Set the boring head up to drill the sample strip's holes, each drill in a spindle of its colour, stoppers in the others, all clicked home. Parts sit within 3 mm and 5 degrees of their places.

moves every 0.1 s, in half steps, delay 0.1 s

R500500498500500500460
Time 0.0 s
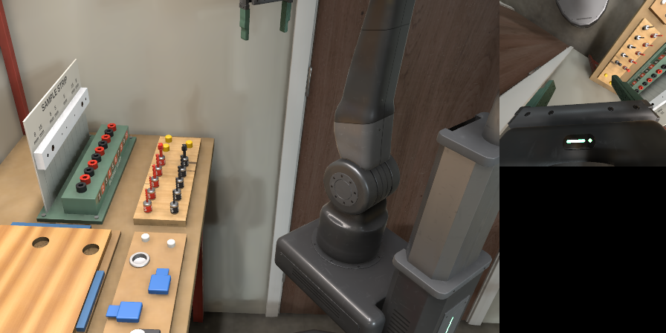C534 R512596537500600500420500440110e560534458

R491508494500506500460
R478520488500514500460
R457538481500520500500
R436554473500522500460
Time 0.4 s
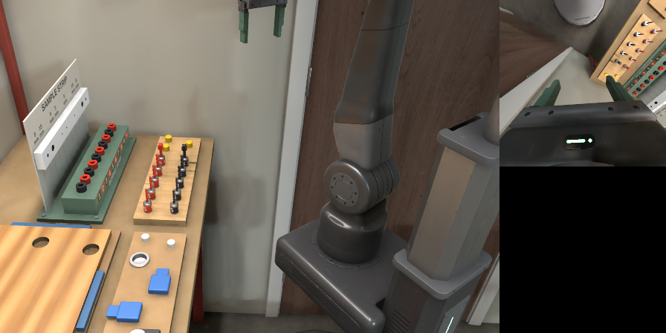C534 R509599536500600500416500446078e559534458

R424564467500522500466
R423566465500520502500
R423566465500520502500
R423566465500522502500
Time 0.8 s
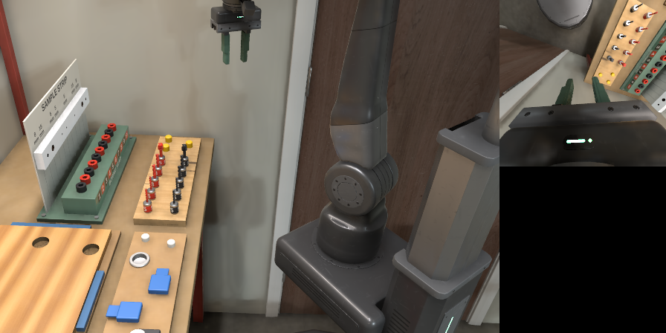C534 R495611530500600500409500458036e554534461

R423566465500522500500
R425566465500522500500
R425566465500522502500
R425564465500520502500
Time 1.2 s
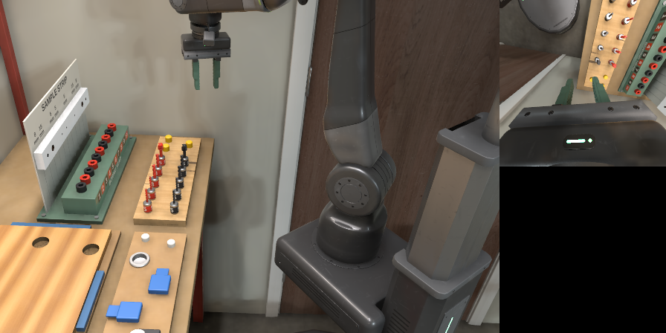C534 R476628521501600500403501476036e543536465

R422566467500520502500
R422566467500522502500
R426564467500522502500
R430560468500520502500
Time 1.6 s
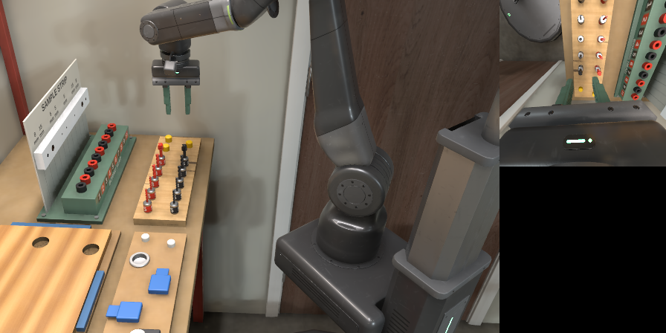C534 R459643514501600500400501492036e528541468

R443550474500516502500
R461534481
R482516489
R495504495
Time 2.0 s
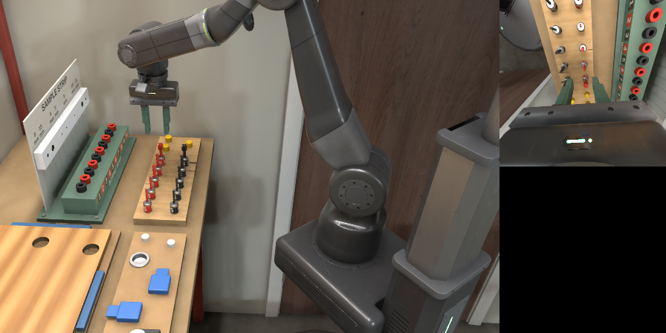C534 R447653509500600500400500501036e516546469

hold
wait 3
R504496501
R506496499
hold
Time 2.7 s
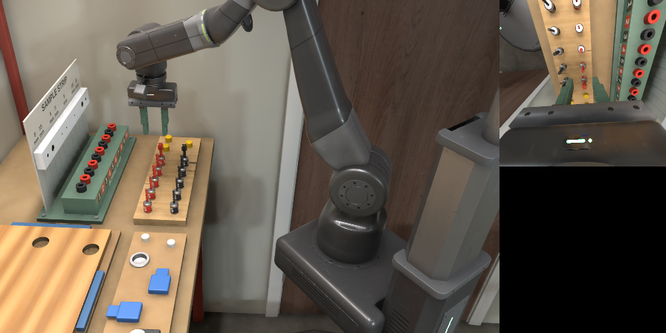C534 R447653509500600500400500501036e516546469

hold
R502500500
R502512500
R502530502502498500500
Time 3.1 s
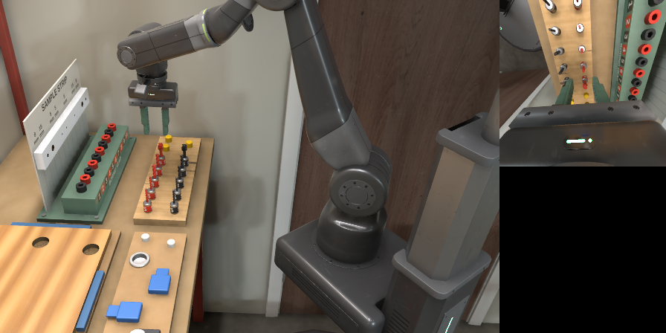C534 R447653509500600500400500501036e516546469

R500556502
R500576502500500500500
R500588500
R502586500
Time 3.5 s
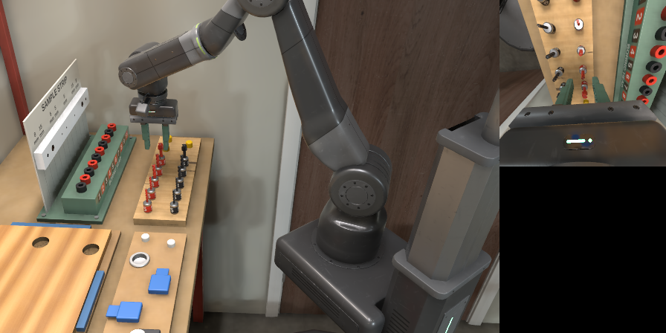C534 R447667509500600500400500500036e510550471

R504570501
R504552501
R504534499
R502520498
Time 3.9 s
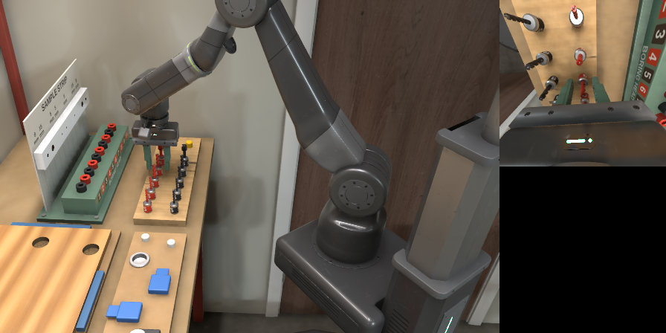C534 R447681509500600500400500500036e502556474

R502508500
R502502500
hold
R502496498500500500464
hold
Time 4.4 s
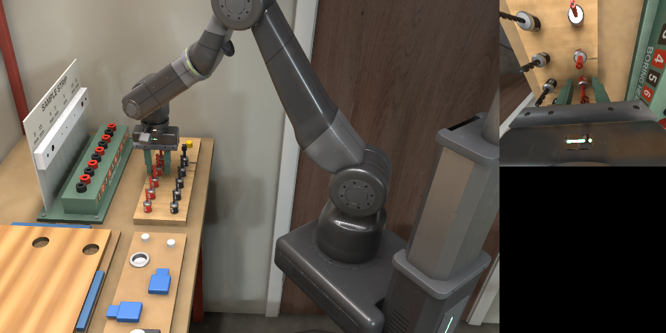C534 R447683510500600500400500500036e500557474

hold
hold
hold
hold
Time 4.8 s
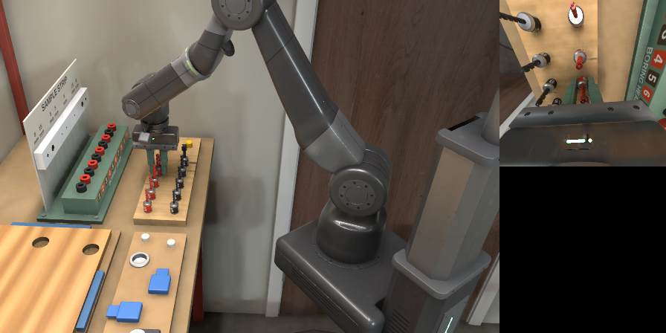C534 R447683509500600500400500500020e500557474

R502496500
R502480500
R500458502
R483440519
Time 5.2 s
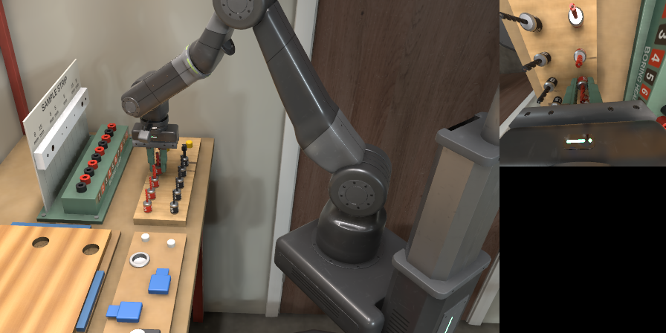C534 R447681510500600500400500500018e501557474

R463436538
R444448556
R434466566
R429478573
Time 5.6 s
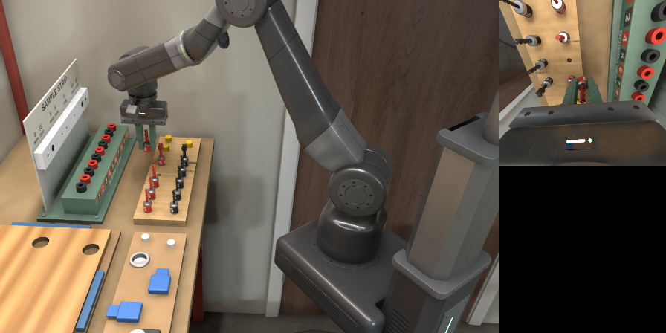C534 R439670517500600500400500500018e502557476

R427482573
R429484573
R429484571
R432482570
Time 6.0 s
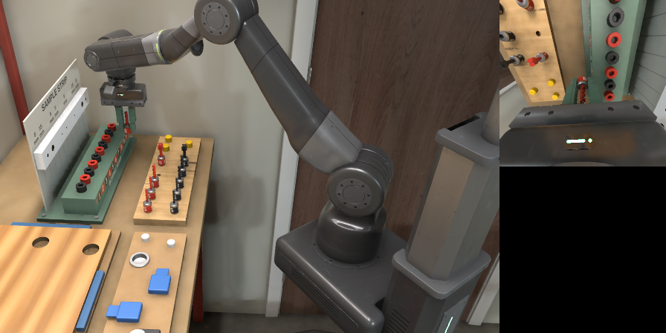C534 R421665535501600500400501500018e492568485

R437484562
R454488547
R471490530
R488492514
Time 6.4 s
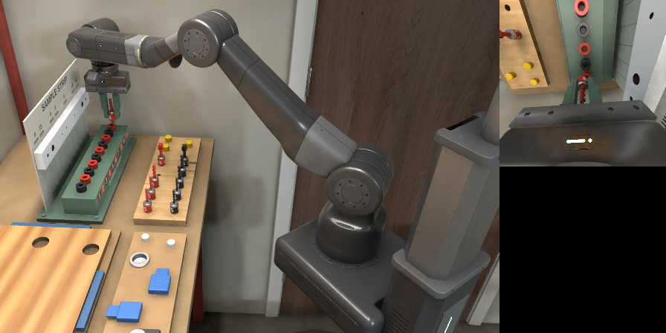C534 R409663546501600500400501500018e482584492

hold
hold
hold
R502506500
R502514500
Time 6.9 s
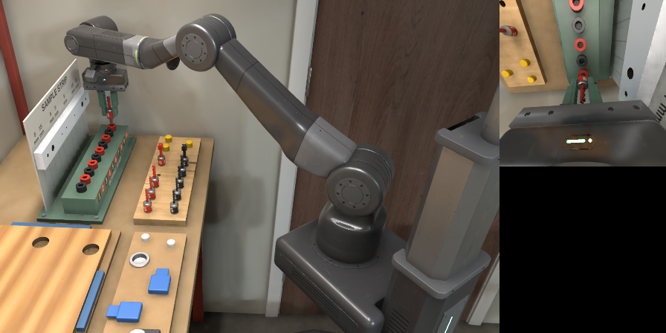C534 R407663548500600500400500500018e481587494

R502518500
R502518498
R504520499
R502524498
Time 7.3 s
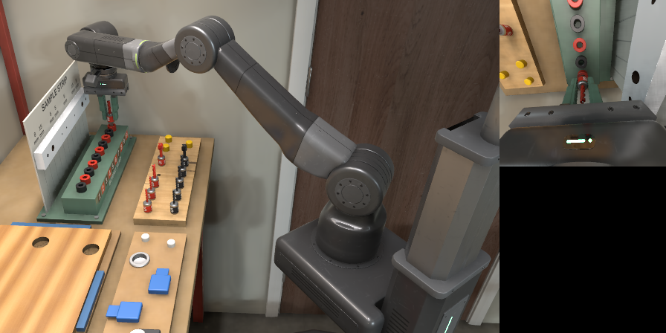C534 R407666548500600500400500500019e480588494

R502524500
R502530500
R502532500
R504528501
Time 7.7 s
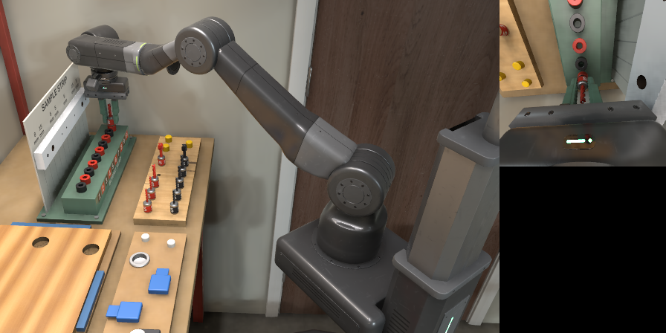C534 R407668548499600501400499500018e480589494

R504516499
R504506499
R504498499
R504492499
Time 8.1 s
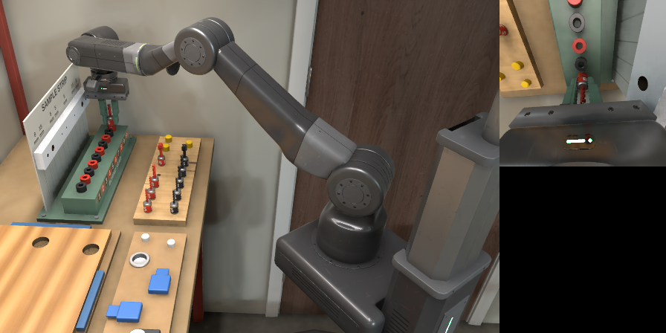C534 R407669548500600501400500500018e480589494

hold
hold
R504492501500500500517
hold
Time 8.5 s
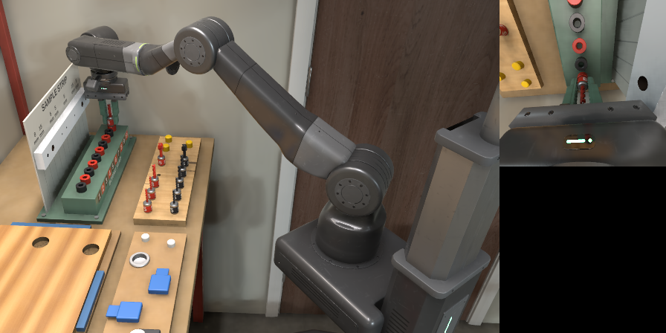C534 R407669548500600500400500500018e480588494

hold
R502496498
R502488498
R502468498
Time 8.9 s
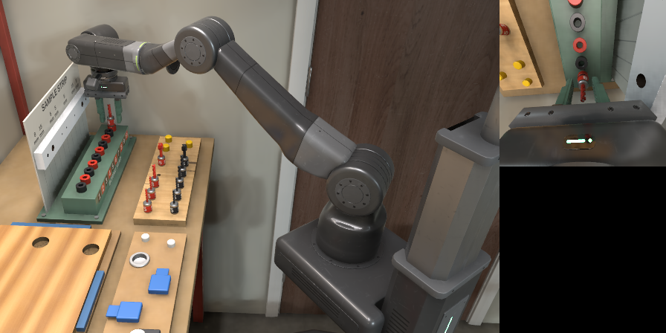C534 R407668548500600500400500500035e480588494

R504438499
R507412497
R526420488
R564462470
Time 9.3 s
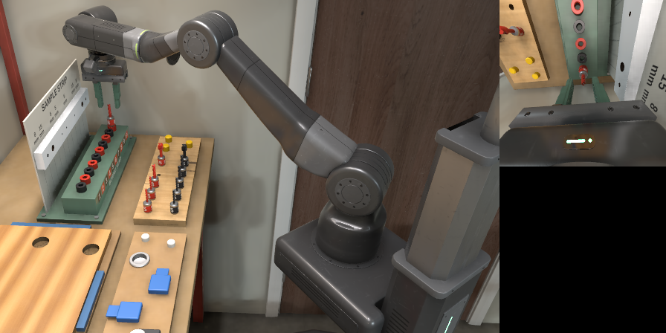C534 R408654548500600501400500500035e482585493

R590500458
R601518454
R599528454
R599530454
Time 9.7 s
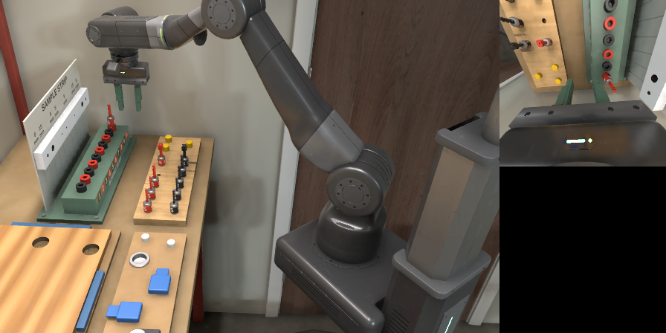C534 R427654539500600501400500500035e495566487

R599528456
R599528456
R597528455
R592526457
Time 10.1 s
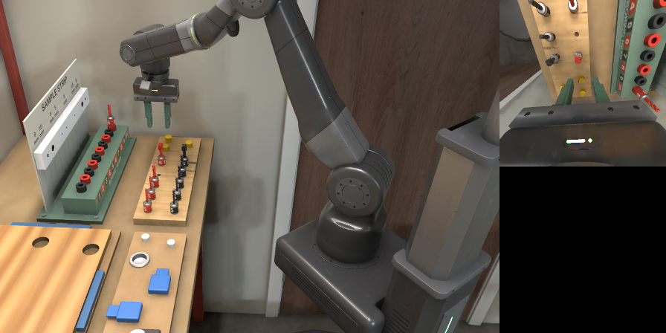C534 R447661529500600501400500500035e508554481

R579522465
R557516473
R533508485
R513502492
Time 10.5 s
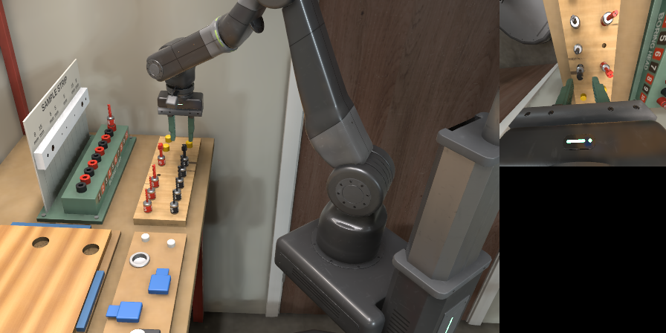C534 R462665522500600501400500500035e516548477

R504500499
hold
hold
hold
R502510498
